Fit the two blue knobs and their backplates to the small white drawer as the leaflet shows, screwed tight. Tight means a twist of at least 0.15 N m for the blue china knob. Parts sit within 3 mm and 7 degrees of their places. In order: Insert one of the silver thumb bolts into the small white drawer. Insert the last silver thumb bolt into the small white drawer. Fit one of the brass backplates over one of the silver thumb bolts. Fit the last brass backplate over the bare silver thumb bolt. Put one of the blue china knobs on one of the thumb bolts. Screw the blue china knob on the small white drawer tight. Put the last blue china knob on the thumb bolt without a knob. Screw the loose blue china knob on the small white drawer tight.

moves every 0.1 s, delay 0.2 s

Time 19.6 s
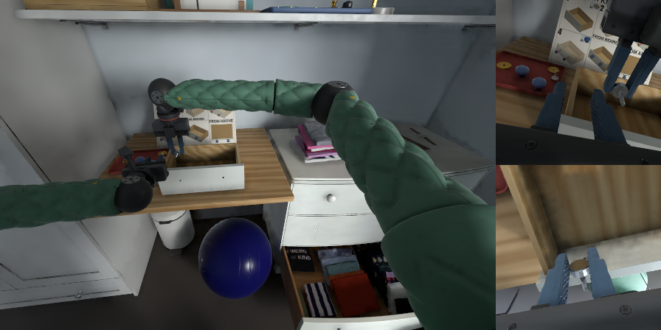C535 R437600405501600500599499512023e562543381 L419592390481523595598497520030e322554275

R501528499 L466496520482495494500
R502528499 L467496522482496493500
R502523499 L472496525482496492500e506482509
R502517499 L475495528482496492500e508482514
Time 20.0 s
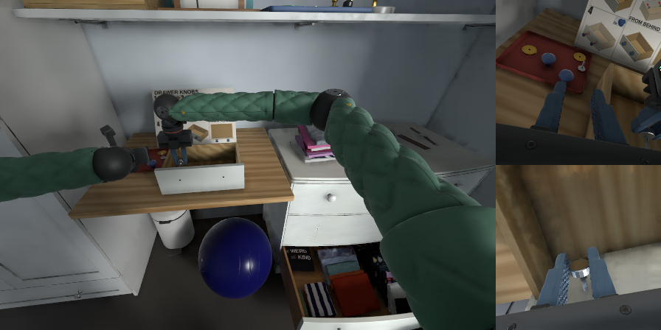C535 R437612405501600500599499512023e562549382 L403592398477548584596495529030e321546270

R501508499 L480494530482496492500
R501503499 L484495532482496492500
L489494534482497492500
L493495535482497492500
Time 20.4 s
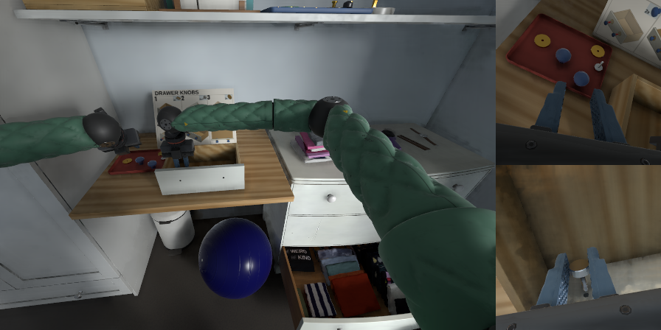C535 R437620405500600500599500512023e562552382 L393591410480570568593492536030e325540277

L498497534483497492500
L502498534483498493500e532497546
L506500534482499493500
L510501534482499493500
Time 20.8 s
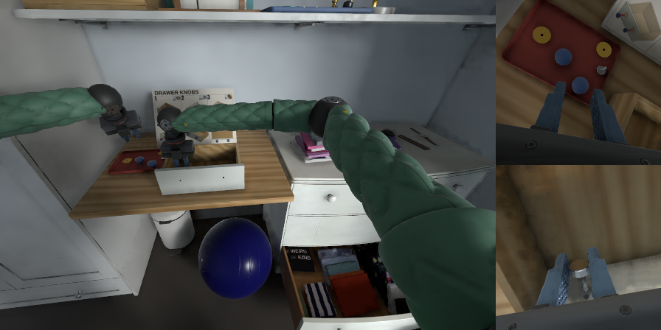C535 R437620405500600500599500512023e562552381 L390590425487587547590491542030e334536291

L513506532482499494500
L515511530482499495500
L516516526483500496500
L514520518485501497500
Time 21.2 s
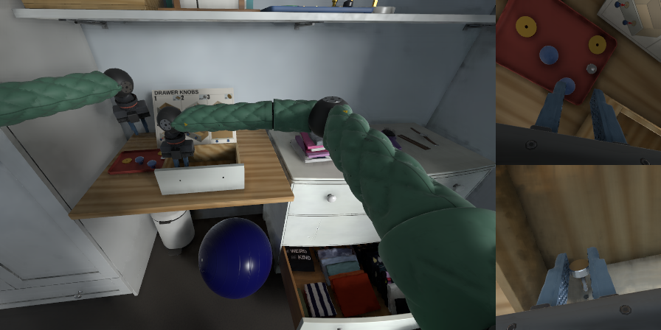C535 R437620405500600500599500512023e562552381 L393593439495597522589494545030e351538310

L511522510488501498500e541518535
L507520505492500499500e532515526
L504515502496500500500
L502509500
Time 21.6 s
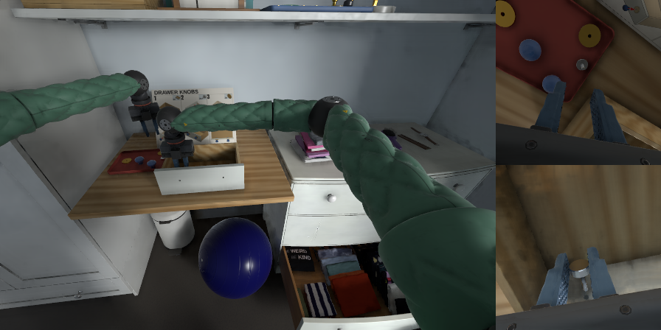C535 R437620405500600500599500512023e561552381 L398601445500600502589499545030e363542321

L501505499
hold
hold
hold
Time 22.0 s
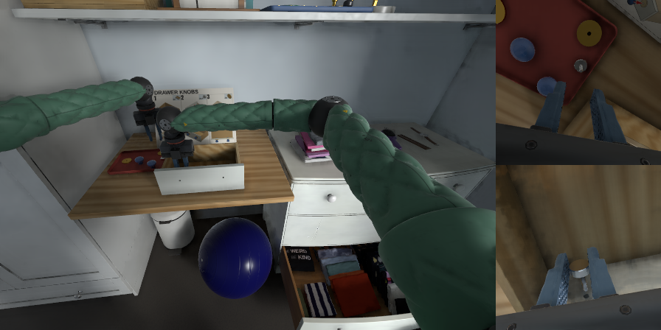C535 R437619405500600500599500512023e561552381 L398606446500600500589500545030e364544323

R501498496500500501500 L501506500
R501498493 L502515501
R501498492 L502526501
R501499493 L503530501
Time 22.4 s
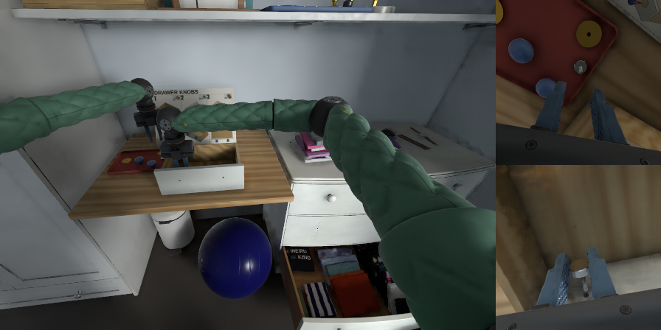C535 R437619404500600500599500512023e562552381 L398609446500600500589500545030e365546323

R501499493 L502530501e514523511
R502498493 L502525500e514519511
R502498495 L502521499e513518510
L502519499e513519509
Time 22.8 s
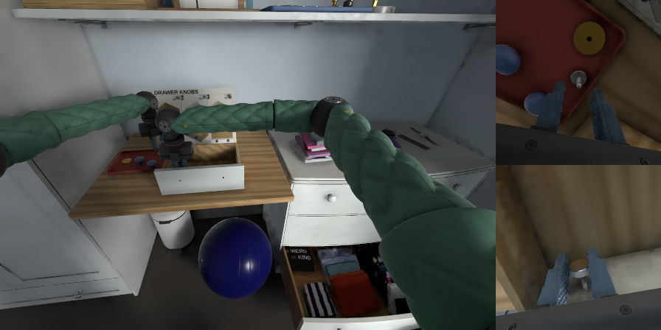C535 R437620401500600500599500512023e562552381 L399621447500600500589500545030e366552324

L501514499e512515509
L501510499
R501498499 L500504499
L501500499
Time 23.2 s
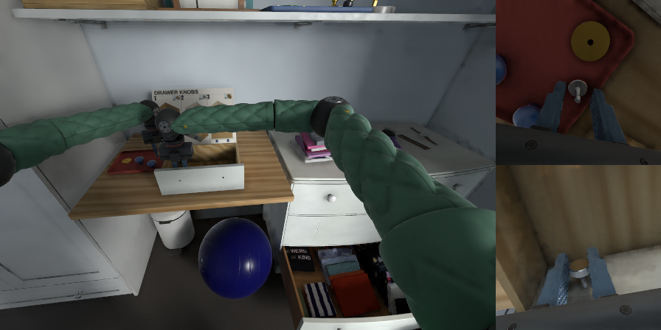C535 R437620401500600500599500512023e562552381 L399628447500600500589500545030e366555324

hold
hold
L501498499500500500470
hold
hold
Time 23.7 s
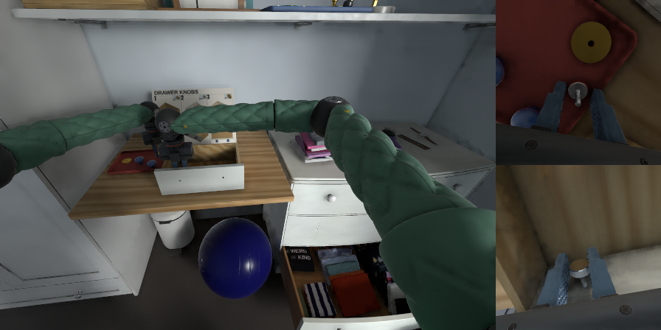C535 R437619401500600500599500512023e562552381 L399629447500600500589500545030e366555325

hold
hold
hold
L501496499
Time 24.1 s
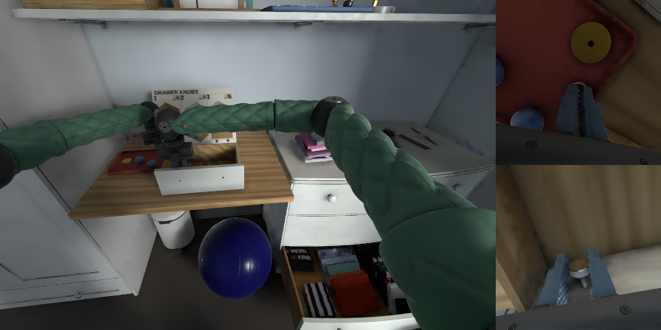C535 R437620400500600500599500512023e563552381 L399629447500600500589500545004e366555325

R501498495 L501489499
R502498491 L501481499
R502498490 L501474499
R502498490499499500500 L501471498
R502499491 L501477498e511494507
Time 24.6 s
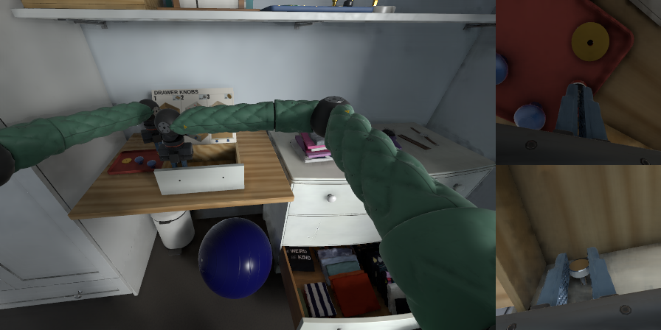C535 R438619398500600500599500512023e563552381 L399624447500600500589500545004e366553324

R502499492 L501484499
R502498495
R501498497
hold
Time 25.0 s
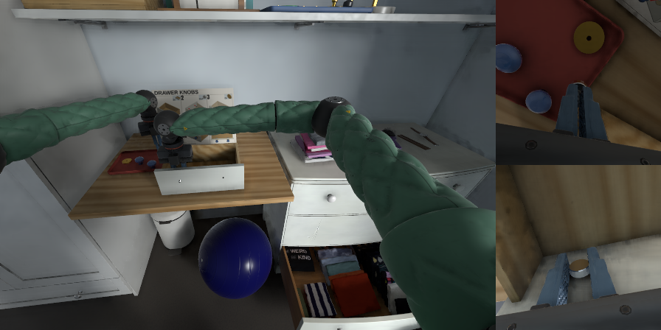C535 R438620395500600499599500513023e564552381 L399616447500600500589500545004e366549324

L501498499
hold
hold
R501498499500500500518 L498490494501500500500
R501497499 L493484488503500500500
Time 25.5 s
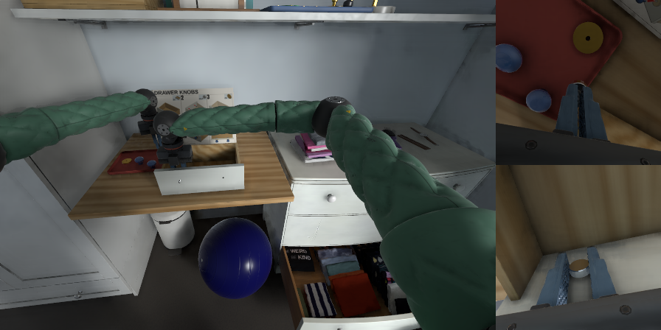C535 R438620395500600499599500513023e564552381 L399616447500600500589500545004e366549324

R501491501 L483484476508500501500
R500483504 L475491464512501502500
R499477507 L472495457516502503500e448500452
R499474507 L475499456518502503500e451503449
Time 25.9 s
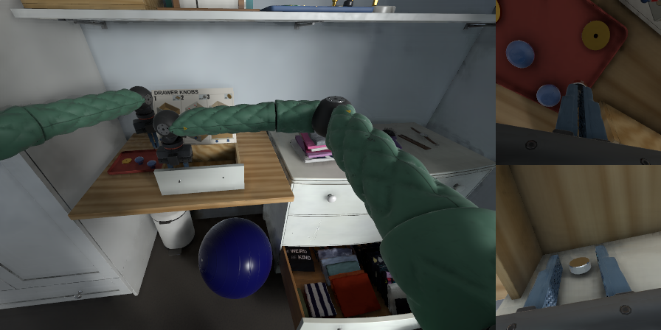C535 R438618396500600499599500513041e563551381 L394612440499600508590498544004e351546312

R500467508 L479501456518502504500e456503448
R500460509 L484501456518502505500
R500453510 L489498456518502506500
R500452509501501500500 L493497455518502506500
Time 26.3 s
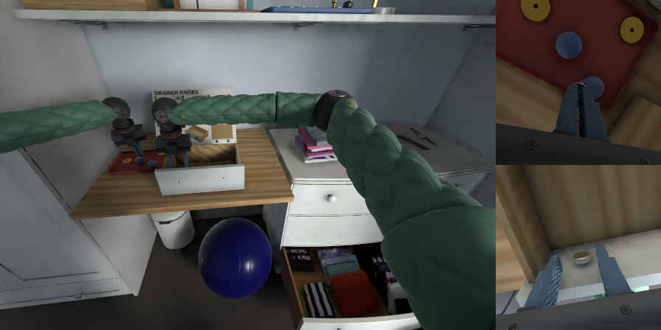C535 R438606399500600499599500513041e563545381 L384612423494594532591492540004e331545288

R500458507 L499495456518502506500
R500466506 L505493456518502507500
R501476504 L512489459518502508500
R501485503 L519485463517502508500
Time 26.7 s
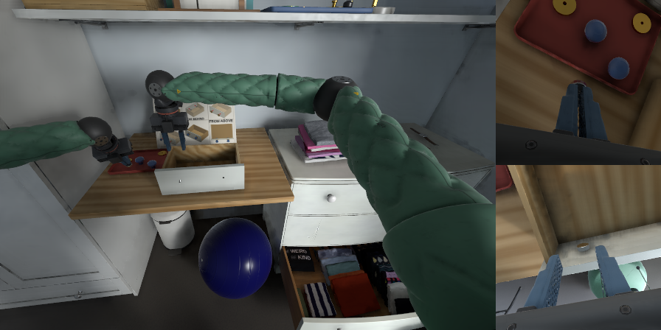C535 R437589403500600500599500512041e562537380 L382611406487582556593490536004e319549267

R501493501 L527482468517502508500e493507484
L532480473518502508500e497507493
Re493500500 L536478478518502508500
L539477483517502508500
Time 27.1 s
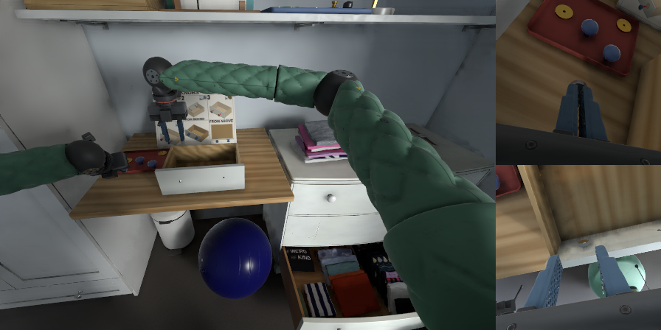C535 R437583405500600500599500512041e562535380 L390605391481564575595492531004e316551259

R501496499 L543474489518503508500
L546478493518503508500
L548476500518504507500
L550477504518504507500
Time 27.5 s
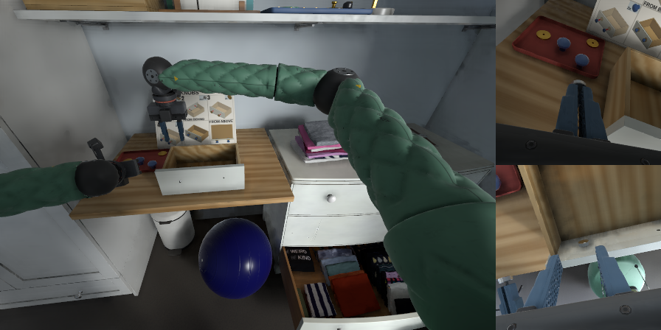C535 R437584405500600500599500512041e561534380 L406596385478541589597496526004e318554265

L551480511518505506500
L552484516518506505500
L544492522515506504500e525516541
L533501524512505503500e521513533
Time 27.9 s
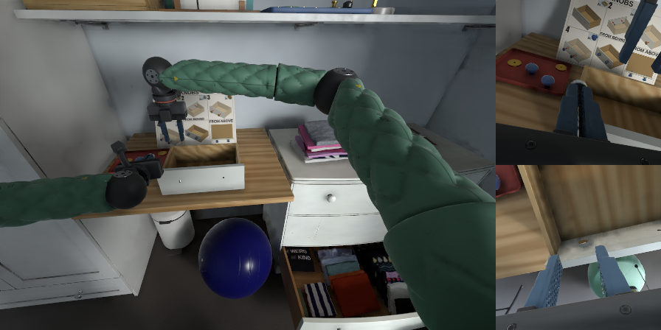C535 R437584405500600500599500512041e561534380 L426588388482516597598499519004e326558282

L520506522508504502500e515512522
L510509516
L503506510501501500500
L502504505
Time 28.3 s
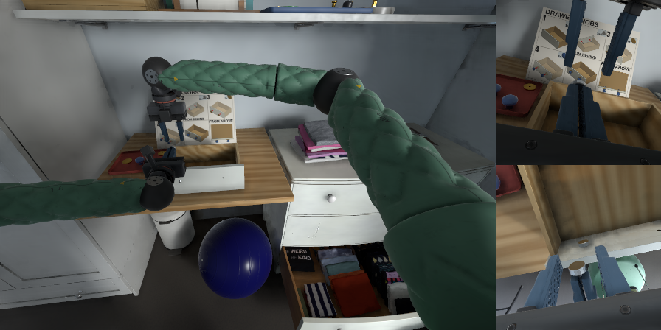C535 R436583404500600500599500512041e561534380 L437589397487501599599500513004e332562292

L501501502
hold
L501498500
hold
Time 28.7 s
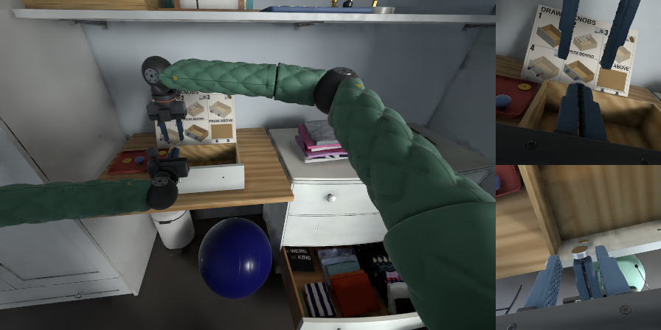C535 R437583404500600500599500512041e561534380 L437591399488500599599500512004e333563292

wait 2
R502506498
R502515498
R502520498
R501519499
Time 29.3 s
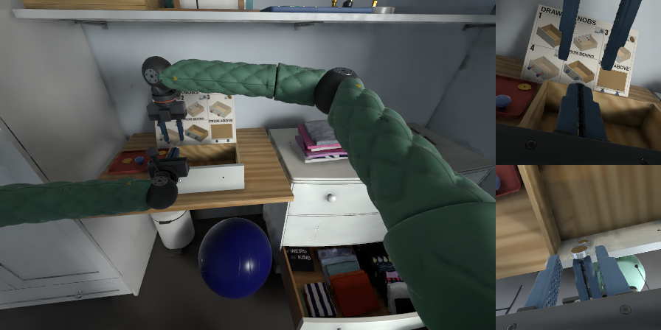C535 R437585404500600500599500512041e561535380 L437591400488500599599500512004e333563293

R501515499
R501511499
R501505499
hold
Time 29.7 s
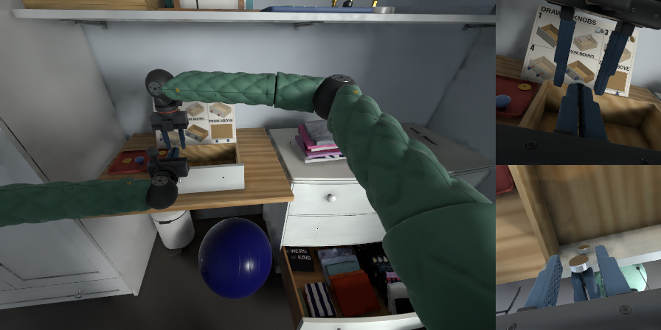C535 R437593404500600500599500512041e561539380 L437591400488500599599500512004e333563292

hold
R502499499500500500460
hold
hold
R501498499
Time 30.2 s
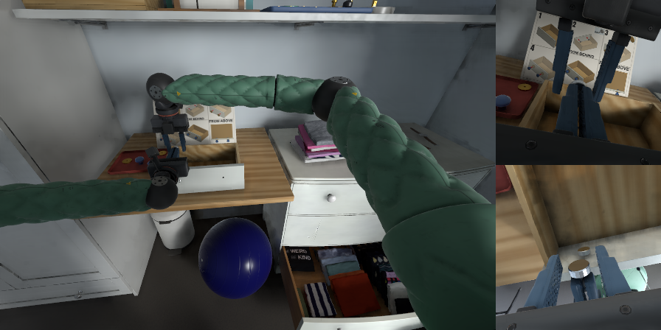C535 R437594404500600500599500512040e562539381 L437591400488500599599500512004e333563292

hold
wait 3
L501499499501500500540
L501499499501500500540
L501499499500500500540
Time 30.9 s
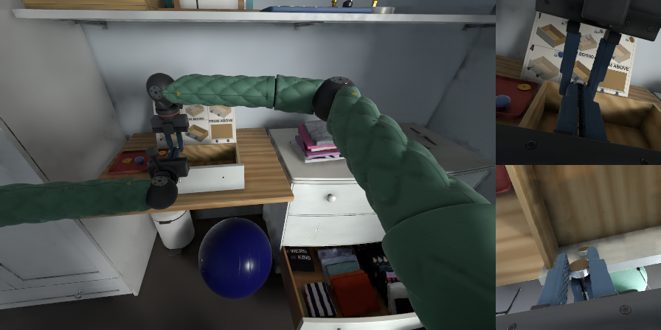C535 R437594404500600500599500512023e561539381 L437591400488500599599500512004e333564292

L502498499500500500534
hold
hold
L502499494
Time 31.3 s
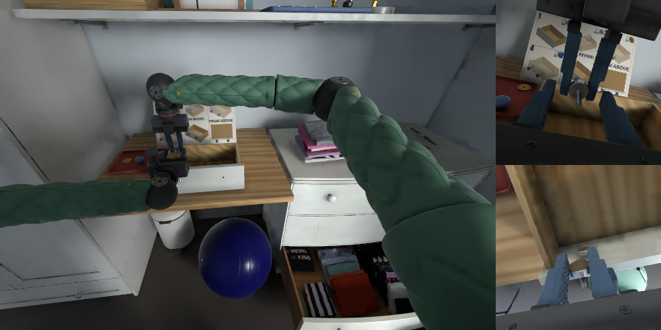C535 R437594404500600500599500512023e561539381 L437591399488500599599499512054e333564292

L503499483
L499500474497502500500
L492501470493506500500
R506499500 L483502478490509501500e476483462
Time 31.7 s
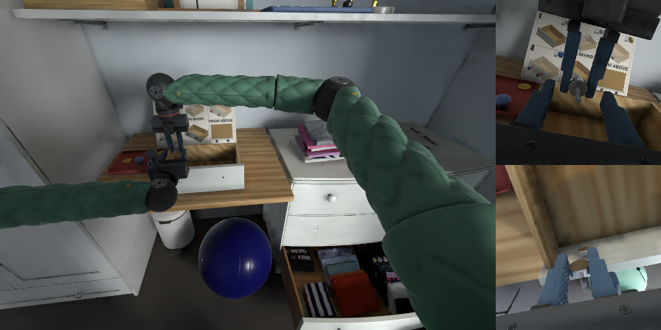C535 R437594404500600500599500512023e561539380 L438591395488500599599499512054e331564289

R515502502 L477503494487512501500
R528505505 L475505509484512501500
R541510508499500500500 L475505517483512501500
R549511510 L475505519482511502500
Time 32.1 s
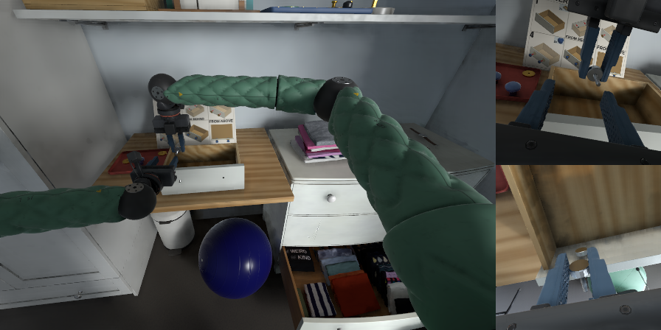C535 R440595405500600500599500512023e567540381 L430593390502515599600501498054e322556274

R554512510 L472505520481510502500
R551513508 L471504520481508502500
R549516507 L469504522480506502500e510448505
R541520505 L468505523480503503500
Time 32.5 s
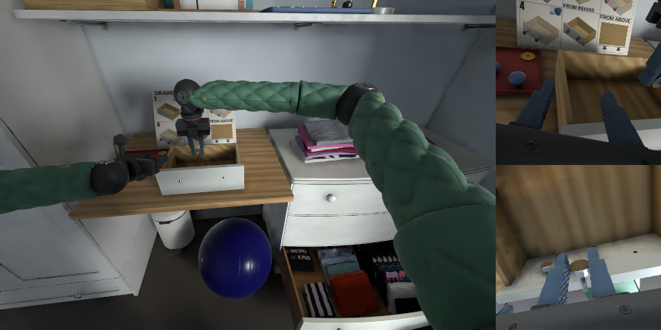C535 R459600409500600500599500512023e585544379 L419596398515540591599501483054e319542266

R531523504 L469504524480501503500
R521526501 L468505524480500503500e527447526
R513526498 L467504524480498503500e524466527
R507524497 L468505523481496502500e516495528
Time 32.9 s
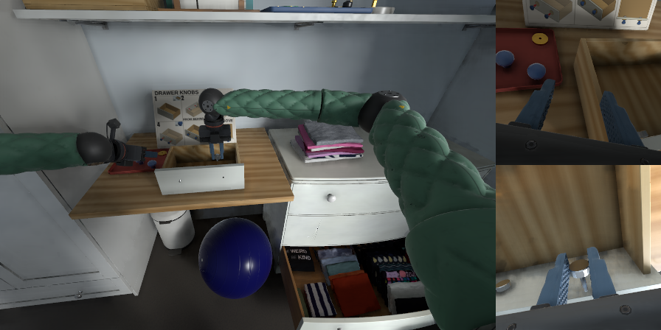C535 R474609411500600499599500512023e597549377 L405598408517563576598499479054e326518271

R503519497 L468505523480494502500e515507531
R501510498 L468506523481493502500e516511534
R501504498 L469505523481492502500e516518536
L469504523482491501500e518520539
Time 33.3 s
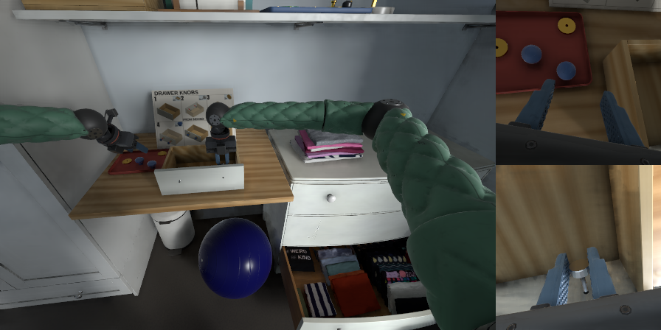C535 R477619410500600499599500512023e598553376 L391601418511582557599497485054e331517279

L469505522483490501500
L469505523483489501500
L470506523483487501500
L470507523484487501500e535515547
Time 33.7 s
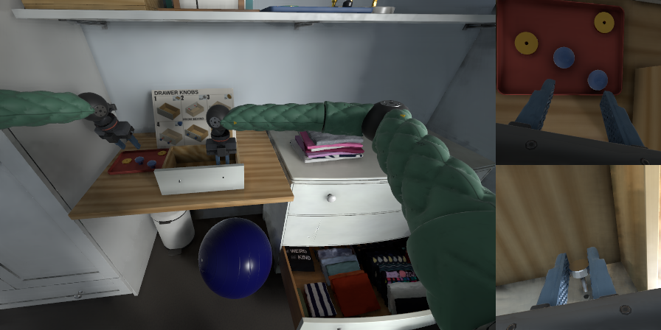C535 R477620410500600499599500512023e599553376 L378604428504593535600496499054e338522292

L470509522485486500500e537519548
L471511520486487500500e538525547
L474515516487488500500e538531545
L480517511490490500500e534531538
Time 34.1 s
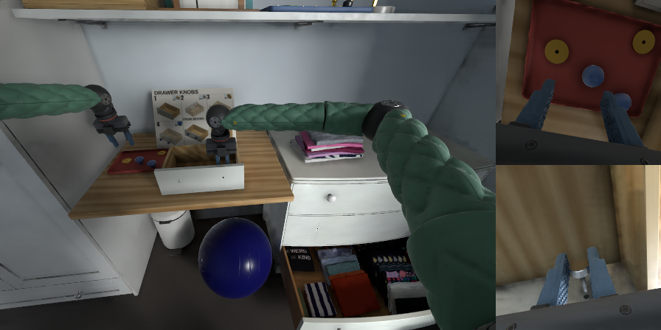C535 R477620410500600499599500512023e598553376 L365608437501599513598497518054e350527307

L487519506494493500500
L494516501497496501500
L497511499
L499505499
